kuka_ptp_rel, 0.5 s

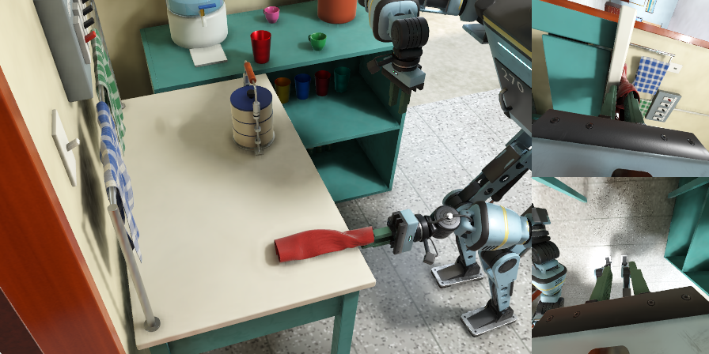R joints 126 28 -86 111 -81 95 -106, 434 -79 310, -1 0 -100, 18 -98 0, 30. L joints 34 9 -19 95 -60 -20 158, 627 189 132, 100 -2 0, 0 0 100, 15. Torso joints 389. Base. Camera 1065 923 1145, -18 -70 -69, -96 28 -3

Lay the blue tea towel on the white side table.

L: PTP_REL {A1 -4.17, A2 -1.92, A3 2.47, A4 3.86, A5 1.95, A6 1.69, A7 -5.04}
